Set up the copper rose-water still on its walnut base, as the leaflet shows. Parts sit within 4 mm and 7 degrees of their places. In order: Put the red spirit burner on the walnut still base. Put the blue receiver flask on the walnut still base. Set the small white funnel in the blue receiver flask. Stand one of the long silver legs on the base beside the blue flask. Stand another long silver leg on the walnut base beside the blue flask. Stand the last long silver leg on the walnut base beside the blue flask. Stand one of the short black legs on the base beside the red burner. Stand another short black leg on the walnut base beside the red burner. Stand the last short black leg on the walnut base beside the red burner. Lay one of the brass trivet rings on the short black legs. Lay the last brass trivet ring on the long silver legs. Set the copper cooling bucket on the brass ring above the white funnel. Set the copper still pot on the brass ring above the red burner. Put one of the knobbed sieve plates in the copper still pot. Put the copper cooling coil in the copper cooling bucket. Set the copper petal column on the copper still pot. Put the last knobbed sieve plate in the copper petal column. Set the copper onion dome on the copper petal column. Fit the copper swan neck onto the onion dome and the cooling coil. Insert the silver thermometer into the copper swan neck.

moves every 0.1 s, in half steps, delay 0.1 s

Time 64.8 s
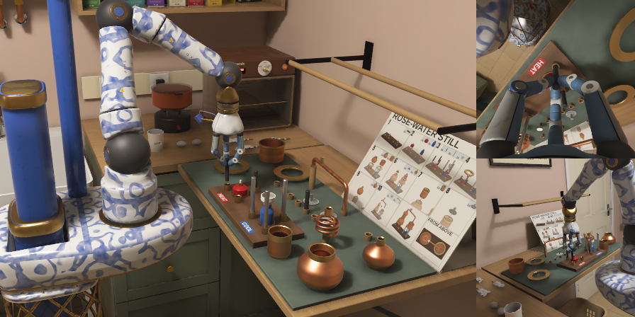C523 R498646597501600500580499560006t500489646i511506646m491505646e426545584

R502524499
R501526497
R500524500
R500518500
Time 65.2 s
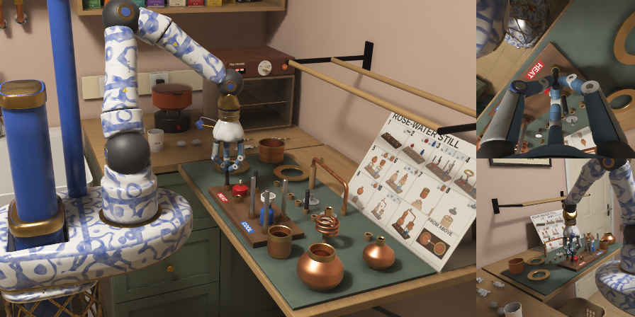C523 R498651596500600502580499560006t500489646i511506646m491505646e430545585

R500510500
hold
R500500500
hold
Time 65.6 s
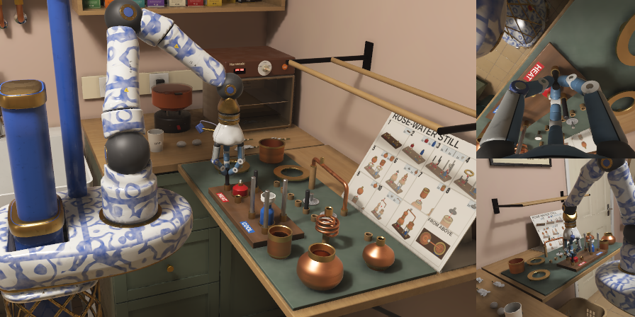C523 R498653597500600502580499560006t500489646i511506646m491505646e431545586

Rt500508496i488493493m511493493
Rt500503499i496498498m504498498
R500498500t500499500i501500500m499500500
Rt500499500i501501500m499501500
Rt500498500i501501500m499501500
Rt500498500i502501500m498501500
R500498500t500494500i505503500m494503500
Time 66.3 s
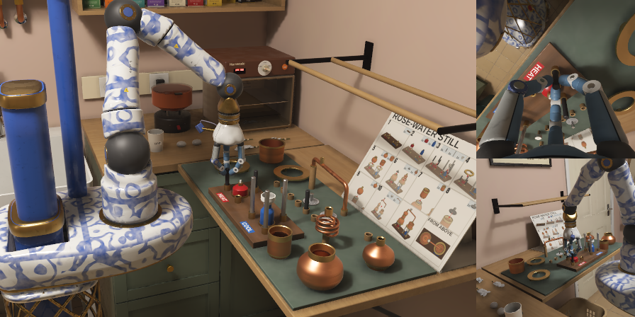C523 R498653597500600502580499560011t500486646i513507647m489506647e431545586

R500486500t500492500i507504500m491505500
R502474499
R505462496t500496500
R514458492
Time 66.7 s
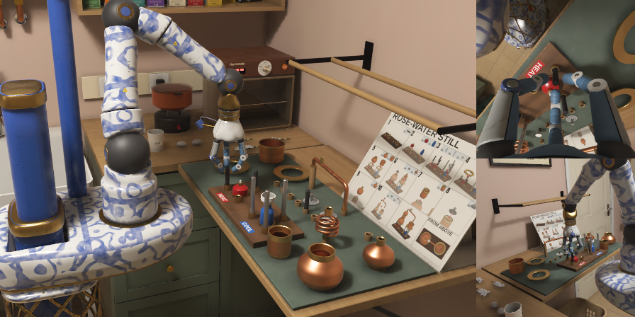C523 R498649596500600502580499560027t500478646i519511646m481511647e430544584

R538468483
R564482472498500501500e549504515
R586492461e568510525
R595496458e578516527
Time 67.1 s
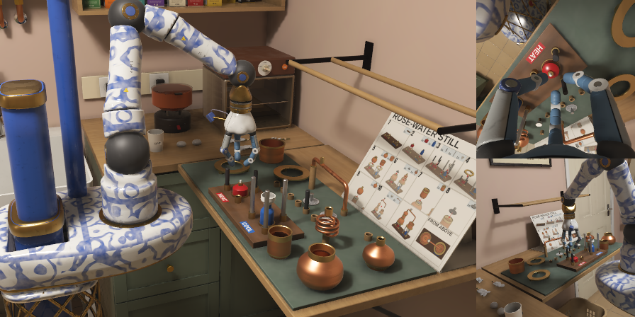C523 R508643592499600501580500560029t500477646i520511647m480511647e434544584

R598498454499500498500
R598500454
R598504454
R599506456499502496500
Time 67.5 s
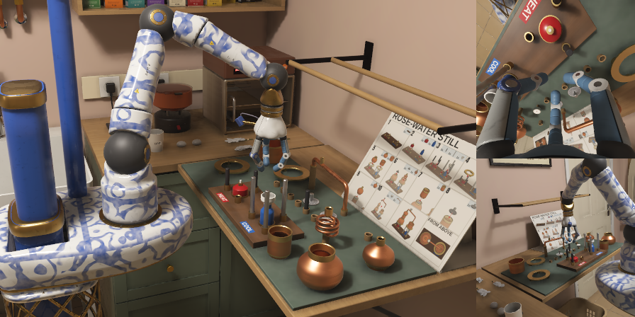C523 R529643583499600501580500560029t500477646i520511647m480511647e452548589

R595506458
R588508461499500498500e581542509
R571518467
R551528477
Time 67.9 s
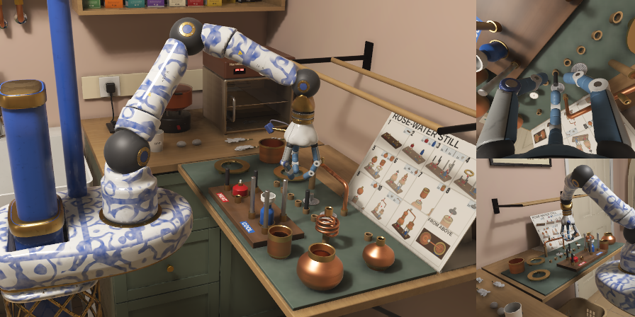C523 R548645574499600500580501560029t500477646i520511647m480511647e471556591

R527528487499500496500
R509524494
R500514500
hold
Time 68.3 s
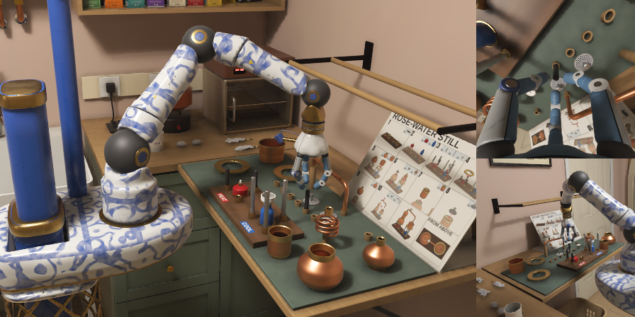C523 R553651572500600499580500560029t500477646i520511647m480511647e478561592

R500500500500500500500
hold
R500502500t500502500i498499500m503499500
R500514500t500504500i496498500m505497500
R500526500t500504500
R502530499t500504500i496497500m505497500
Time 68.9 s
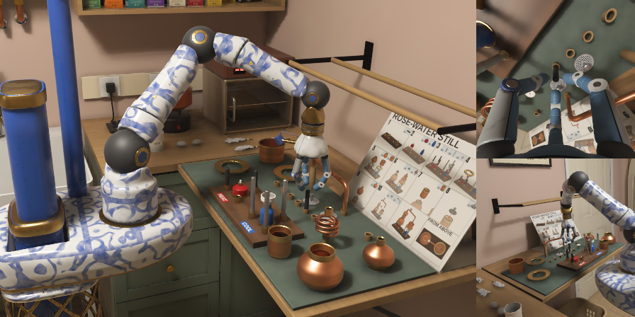C523 R553652572500600499580500560026t500479646i518511647m482511647e479562592

R500526500t500504500i496497500m505497500
Rt500504500i496497500m505497500
R498504501t500504500i495498500m505497500
Rt500504500i495498500m505497500
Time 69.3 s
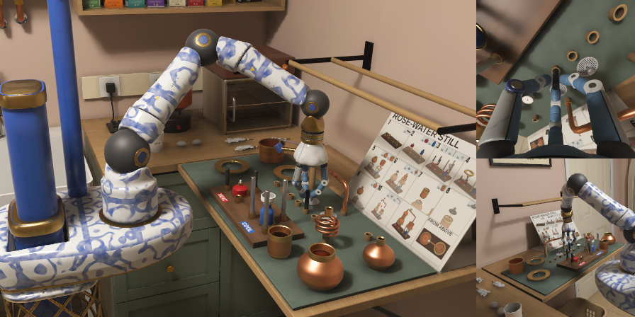C523 R554657572500600499580500560014t500484646i514508647m488507647e480564593

R500500500t500504501i495498500m505497500
Rt500501499i497498498m504498498
Rt500506496i491495494m510494493
R500500500t500511493i485491490m516491489
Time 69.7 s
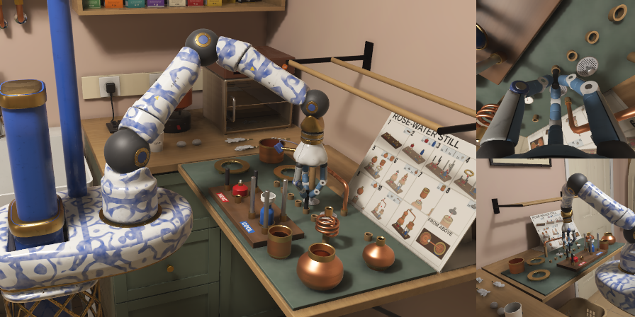C523 R554657572500600499580500560008t500487647i511506648m490506648e480564593

R500486500t500513493i483491489m517491488
R498472501t500512494i484491490m516491490
R494464500
R484460502e476482499
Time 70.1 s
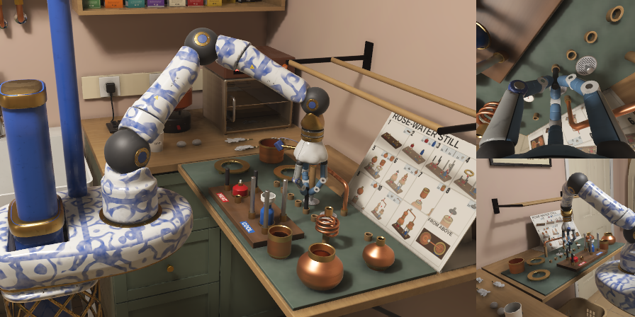C523 R553655572500600499580500560006t500488646i510506646m492505646e479562592

R457464504e455472501
R428470507e431458495
R405472510501500502500e415448487
R396472514e405446478
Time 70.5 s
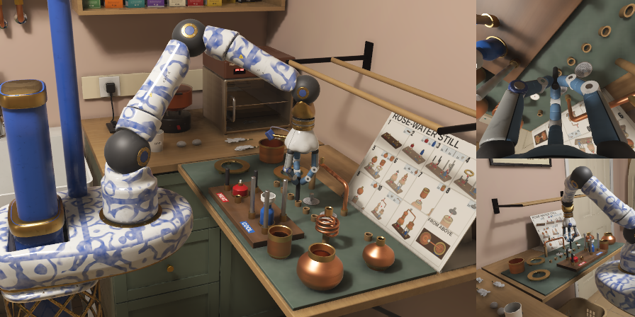C523 R545647573501600499580500560006t500488646i510506646m492505646e470556591

R393476513e401450468
R393480513e401456458
R399482512e408464453
R409484510500500504500e417474460
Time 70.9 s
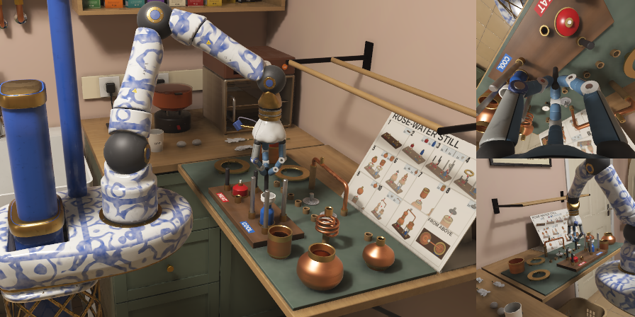C523 R522642575501600500580499560006t500488646i510506646m492505646e449545584

R430498508
R451514507
R475522503
R489522500
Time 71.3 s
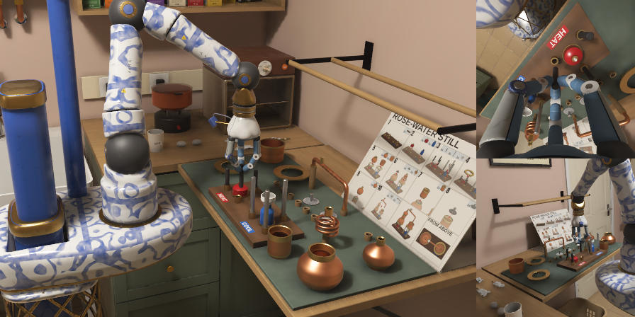C523 R507642577500600500580500560006t500488646i510506646m492505646e435542579

R497514499
hold
hold
hold
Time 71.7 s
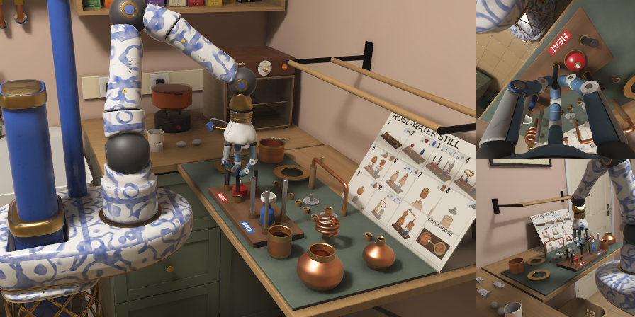C523 R506645577499600500580501560006t500488646i510506646m492505646e436542579

R501510502
R501520502
R503526501
R500526500
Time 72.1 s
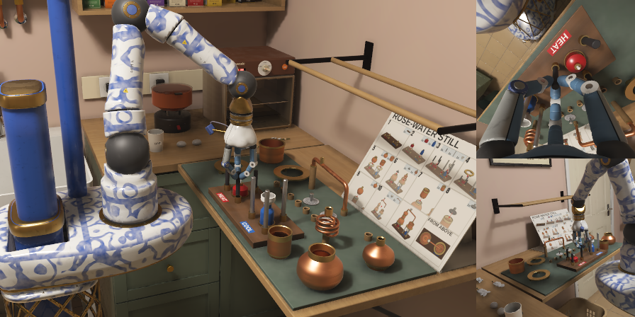C523 R506648578499600500580501560006t500488646i510506646m492505646e437542579

R500524500
R500518500
R500510500
hold
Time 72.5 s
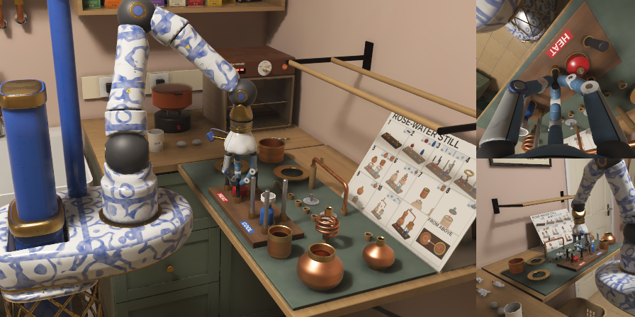C523 R506653578499600500580501560006t500488646i510506646m492505646e440542580

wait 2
Rt500506497i492495495m508495495
R500498500t500500501i499500500m501500500
Rt500499500i501500500m499500500
Rt500499500i501501500m499501500
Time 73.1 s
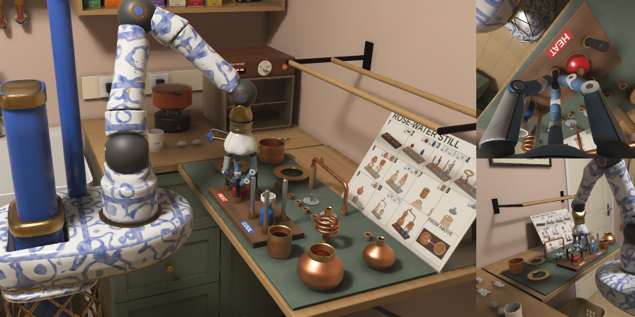C523 R506653578499600500580501560009t500486647i511506647m491505647e440542581

Rt500498499i501501499m499501499
R500496500t500497499i502501499m498501499
R500486500t500491500i507504500m490506500
R501476502t500486500i512507500m486508500
R500464506t500483501i515509501m483510501
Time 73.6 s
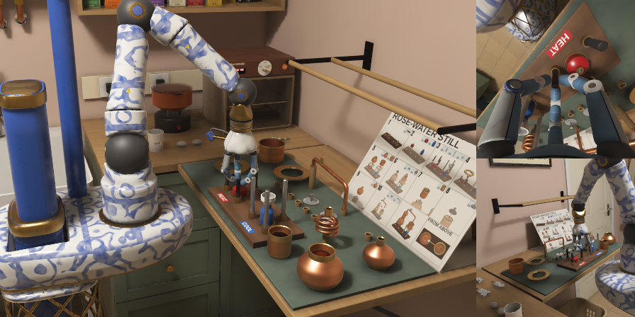C523 R506652578499600500580501560016t500482646i514508646m487507646e440542580

R500458515t500482500i516510500m483510500
R497464542t500482500i517510500m484510500
R496478571t500482500i517510500m484509500
R495490590t500482500i517510500m484509500
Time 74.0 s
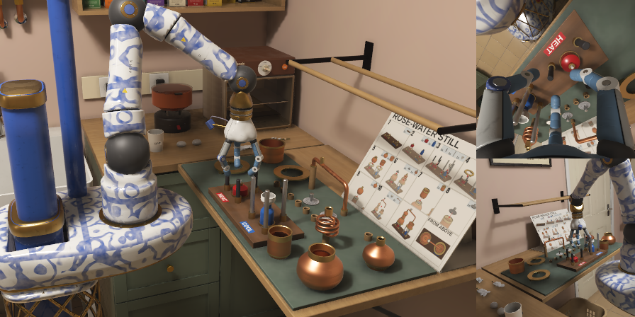C523 R506644582499600500580501560061t500460646i532519647m467519647e435542579

R494500599500500500500t500482500i516509500m483509500
R495508601t500483500i516509500m483510500e491528553
R494516604t500483500i516509500m484510500e493532557
R493524602502500499500t500488500i513507500m488507500e497534557
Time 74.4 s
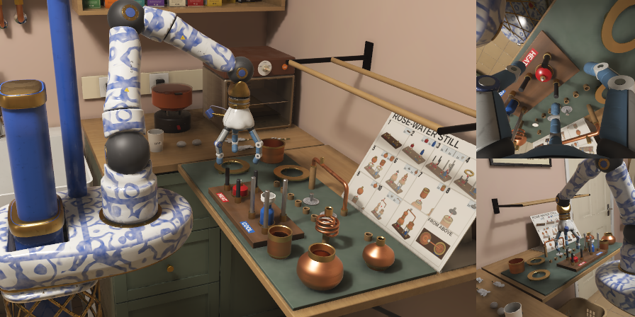C523 R505643602500600499580501560106t500437647i552530647m448530647e432546589

R494532597m493504499e501536556
R495538597e503540555
R495540597e504544552
R495540595502498499500e503546551
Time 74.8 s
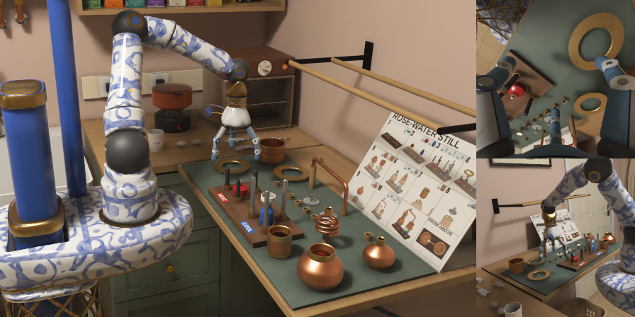C523 R504650623500600498580501560133t500425647i565537647m436537647e432555602

R495542590
R497546572503500497500
R498546550
R500538526
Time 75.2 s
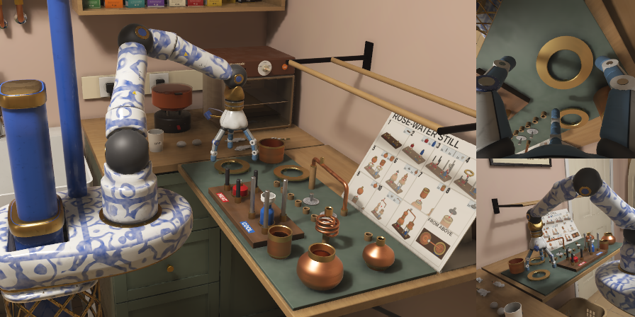C523 R502659642501600498580501560134t500425647i565537647m435537647e433565612

R499528509
R500514500
hold
hold
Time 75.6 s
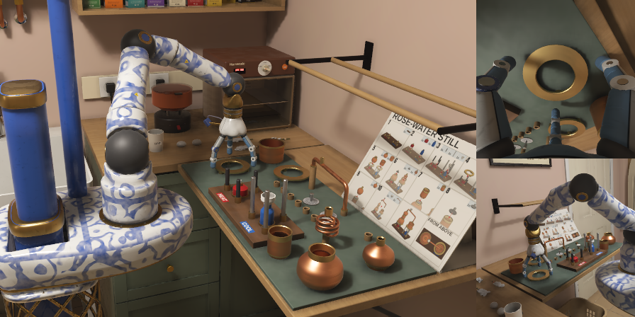C523 R502665645501600499580499560134t500425647i565537647m435537647e434568615

hold
R500510500501500502500t500506500i496498500m505497500
R500520500
R500522500m504497500
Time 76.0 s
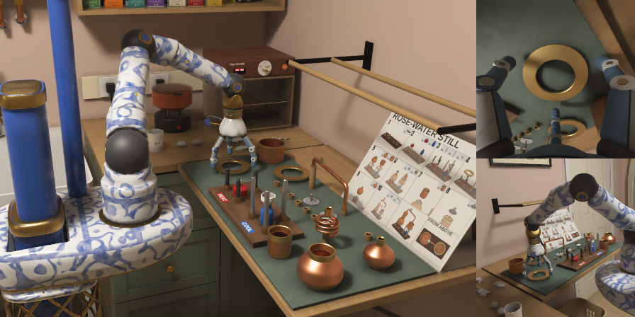C523 R502666645501600499580500560131t500426647i564537647m437537647e434568615

R500518500t500502500i497498500m504497500
R500510500i497498500m504497500
Rt500502500i497498500m505498500
Rt500503500i497498500m505498500
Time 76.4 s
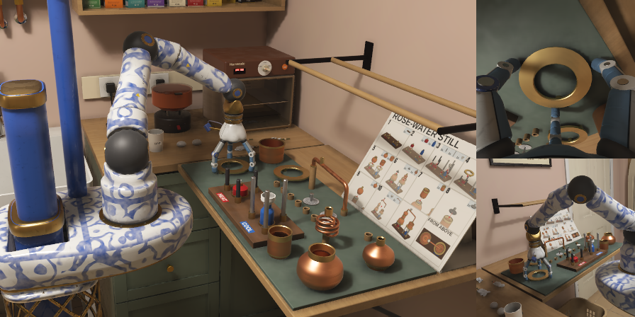C523 R502669645501600500580500560119t500432647i560534647m442533647e435570616

Rt500503500i497498500m501500500
Rt500503500i497498500
Rt500499500i499500500m503498501
Rt500508501i489494501m515492501
Rt500517501i478488501m526485500
Rt500524500i470483498m532481497
hold
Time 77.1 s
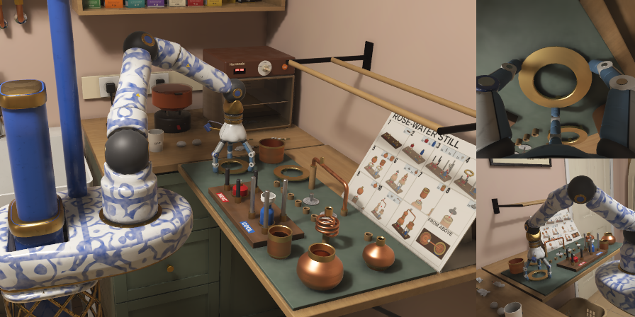C523 R502669645501600500580500560112t500435647i556531647m445531647e435570616

R499498498
R499490498m531483497e494500500
R500476496
R503460481500494500500
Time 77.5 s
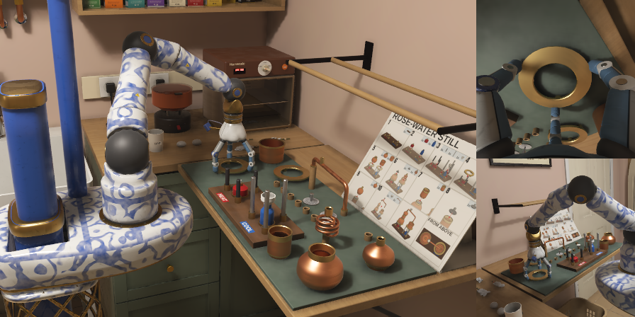C523 R502668645501600499580500560111t500435647i555531647m446531647e434570616

R507450463500486500500
R512440444500480500500
R514438428500474500500e502448450
R515438419498472501500
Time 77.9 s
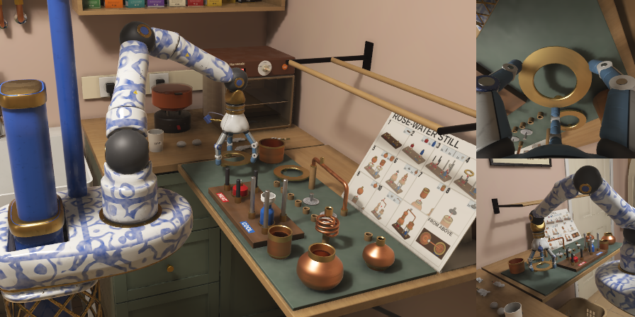C523 R504658636501600500573500569111t500435647i555531647m446531647e434562609

R513438415498470501500
R515442412498470501500
R513448409498470501500e507454431
R510458406498470501500e506458429
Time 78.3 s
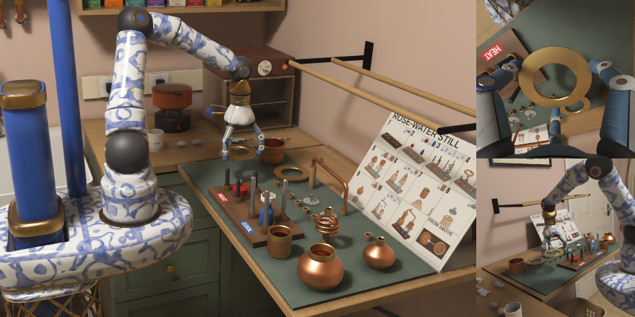C523 R507645618500600500556500583111t500435647i555531647m446531647e436551596

R506466403498468501500e508460423
R505476403498470501500e508464423
R501488411498474501500e510472427
R499506432498480501500e510484449
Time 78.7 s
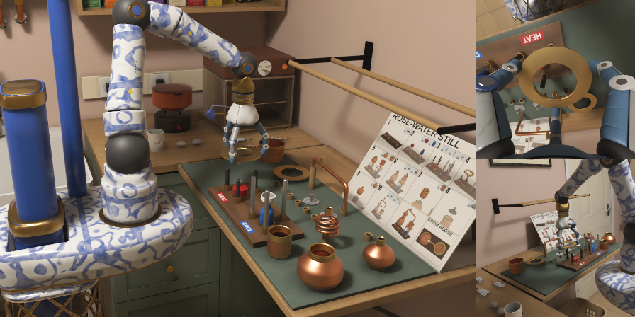C523 R508640598500600500536500593111t500435647i555531647m446531647e437542579

R499520453498486501500e510494477
R499524477
R501522491
R501512497500500500500
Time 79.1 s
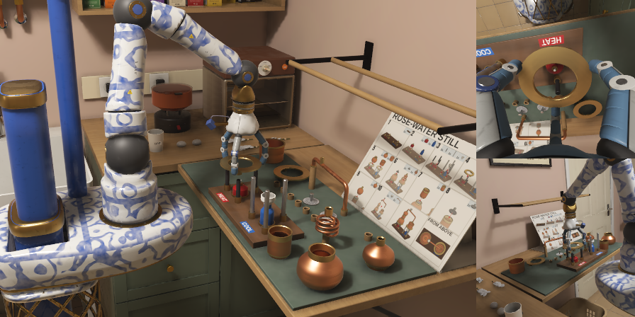C523 R508644590499600500528501596111t500435647i555531647m446531647e440540572

hold
hold
hold
hold
R501508502499500498500
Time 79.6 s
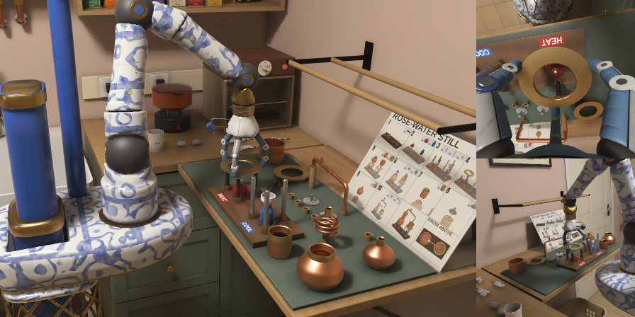C523 R508645590499600500527501596111t500435647i555531647m446531647e440540574

R501518502
R501522502499500498500
R499520498
R499510498
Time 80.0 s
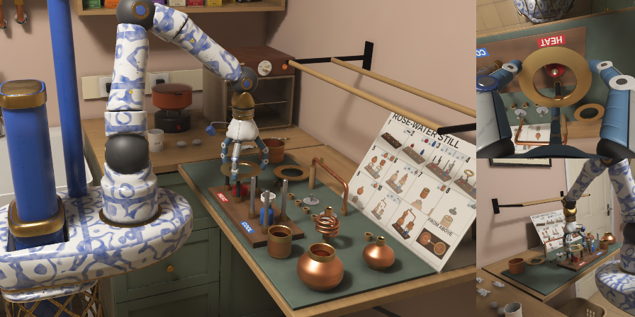C523 R508648590500600499527501596111t500435647i555531647m446531647e441541576

R500502500
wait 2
Rt500517500i478488500m523486499
Rt500506501i492496501m508495501
R500498500t500499500i501500500m499500500
Rt500499500i501501500m499501500
Rt500499500i501501500m499501500
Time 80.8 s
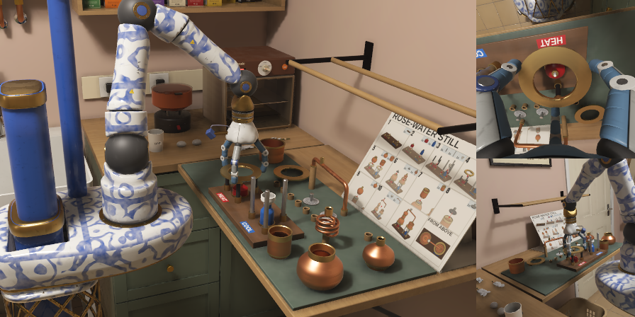C523 R508650590500600499527501596115t500433647i557532647m444532647e441541577

R500498500t500498500i502501500m499501500
R500486500t500494500i505503500m495503500
R501472502t500492500i508505500m492505500
R510466513500504500500i506504500
R524468527500508500500
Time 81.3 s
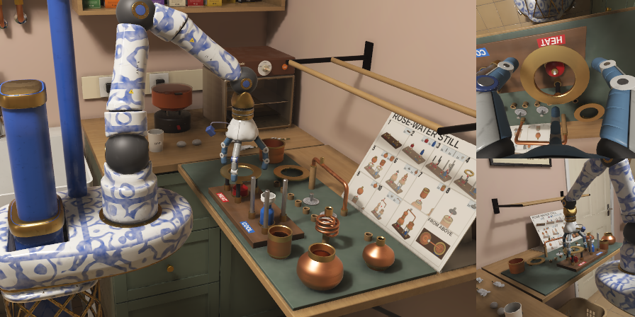C523 R508647590501600499527501596127t500427647i562535647m439535647e440540575

R544474551500514500500e513526564
R559484571500522500500
R566492584500524500500t500501500
R568498585502524499500
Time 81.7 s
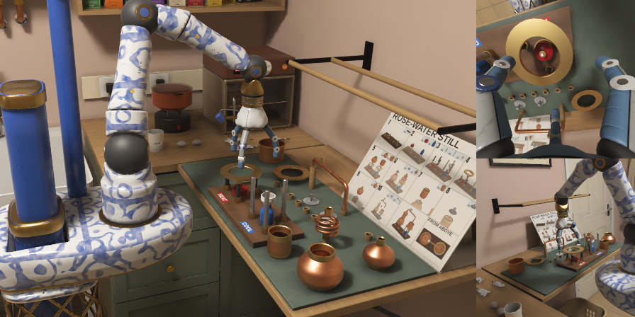C523 R516641600500600499537501593134t500424647i565537647m435537647e443545586

R565510582502526499500
R562526574502526499500e548562567
R553552556502526499500e545562559
R546574540503526497500e543560548
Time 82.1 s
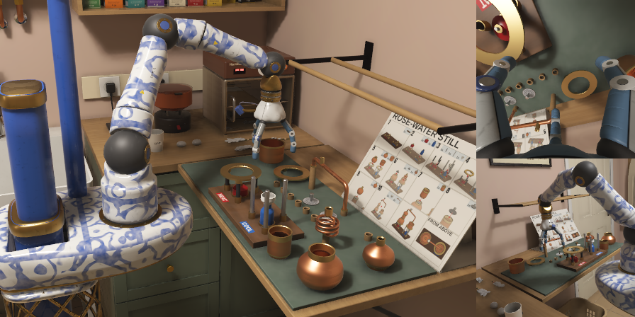C523 R530643617500600498554502584134t500425647i565537647m435537647e453558602

R542580529503526497500e541558538
R543572526502526499500e540556531
R548544533502526499500e544552523
R552520539501524497500e543550515
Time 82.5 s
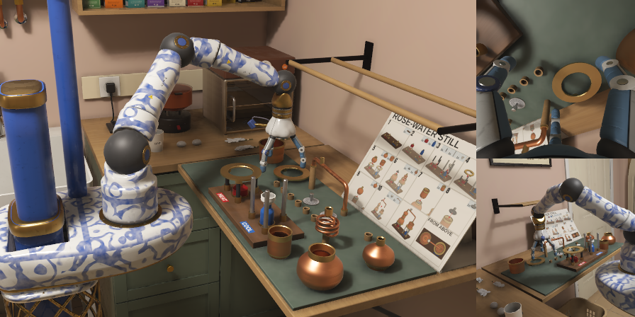C523 R539659625500600498569501572134t500425647i565537647m435537647e463571611

R549506541501520497500e539546510
R540506536501514497500
R523512521502508499500
R509520507
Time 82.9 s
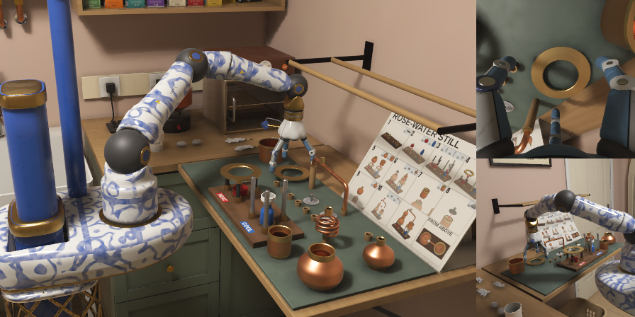C523 R549662633500600498579501561134t500425647i565537647m435537647e472581614

hold
R500504500
hold
hold
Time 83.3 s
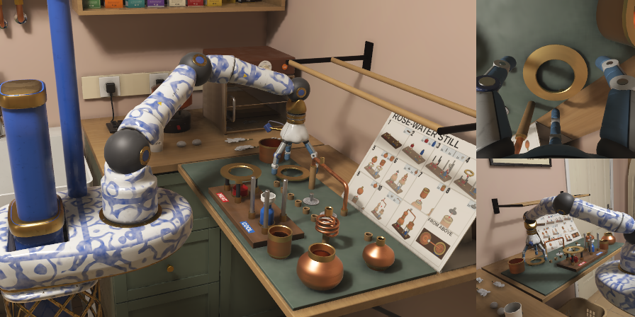C523 R550665634500600499580500560134t500425647i565537647m435537647e473583615

R499510498501500497500t500504500i497498500m504498500
R499522498
R497524499t500504500i497498500m504498500
R500520500i497498500m504498500
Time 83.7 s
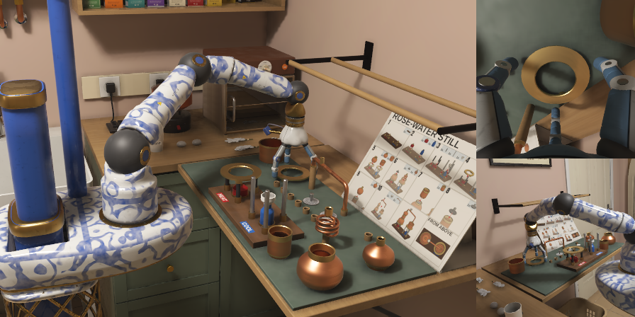C523 R550668634501600500580499560126t500429647i562536647m439536647e473583615

R500512500t500502500i497498500m504498500
Rt500502500i497499500m504498500
Rt500503500i497499500m504498500
Rt500503500i497499500m504497500
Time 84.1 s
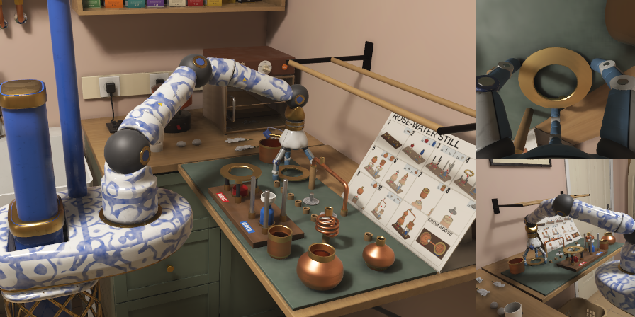C523 R550670634501600499580499560119t500432647i559534647m443533647e473584615

Rt500503500i497498500m504497500
Rt500503500i497498500m499500500
Rt500498500i497498500
Rt500503501i495497501m507496501
Rt500513501i484491501m519489500
Rt500523500i473484499m530483498
R500496500t500523499i470483498m531482497
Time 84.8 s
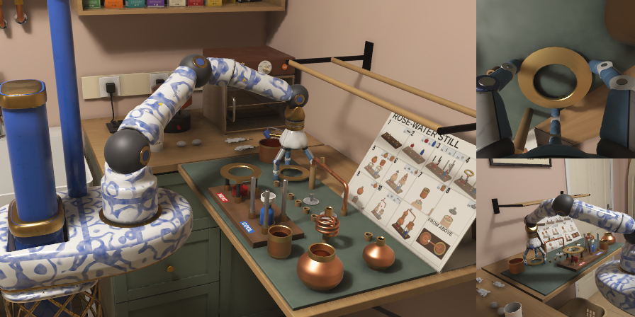C523 R550670634501600499580499560111t500435647i555531647m446531647e473584615

R497488499
R494476496
R478464483500496500500
R461456468500492500500
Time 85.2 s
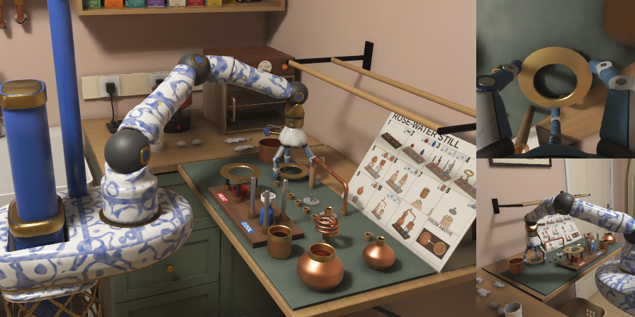C523 R549667633501600500580499560110t500436647i555531647m446531647e472583615

R450450449500488500500e447440485
R447448433500486500500
R464442422498484501500
R484436416498484501500
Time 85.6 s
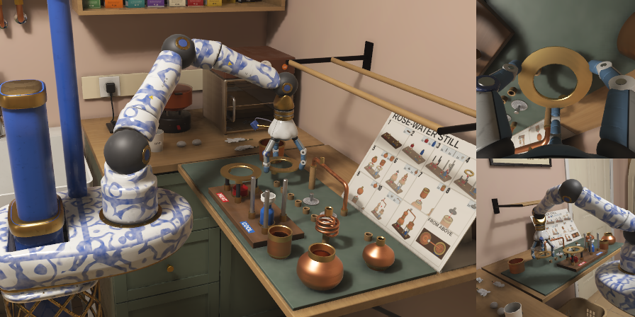C523 R539657622502600501574498567110t500436647i555531647m446531647e462570611

R500436414498486501500
R507440411498486501500e500460457
R503446406498486501500e500462457
R496452403498486501500e494460453
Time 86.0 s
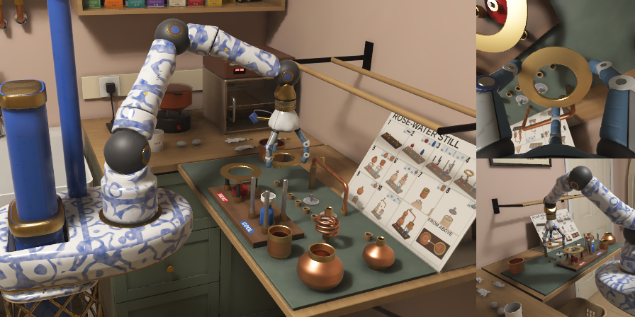C523 R539644603502600500566499575110t500436647i555531647m446531647e460559601

R485458403500488500500e487458447
R474464403500488500500e480460445
R468470403498488501500
R465472402498488501500
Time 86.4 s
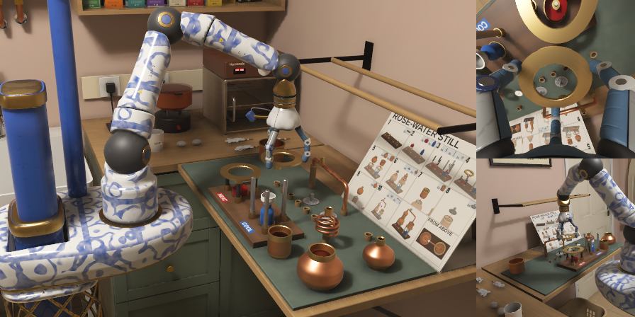C523 R535636583502600501558498581110t500436647i555531647m446531647e457550590

R467472401498488501500
R467472401498488501500
R471474406498490501500e477474438
R475480411498490501500e483482447
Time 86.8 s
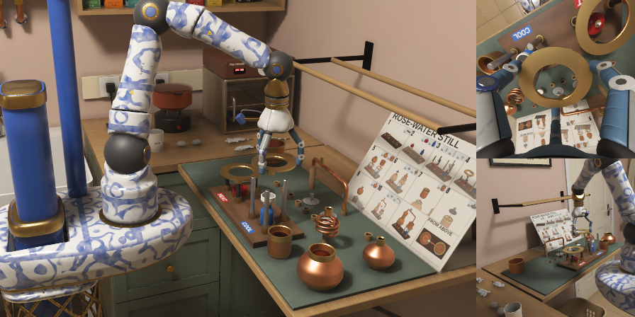C523 R528631562502600501551498586110t500436647i555531647m446531647e451542574

R481494430498492501500
R488506449498494501500
R495514472
R497518488
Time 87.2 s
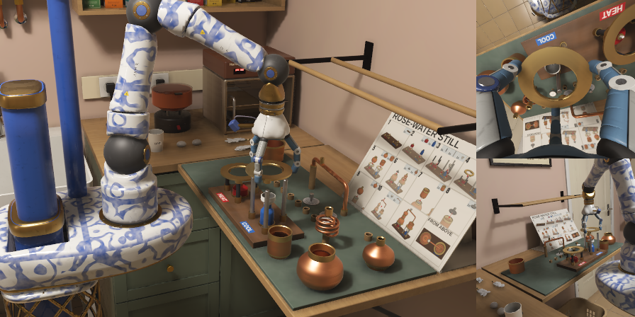C523 R524631549501600501546499589110t500436647i555531647m446531647e449539565

R499512498
hold
Ri470485498
hold
R500500500
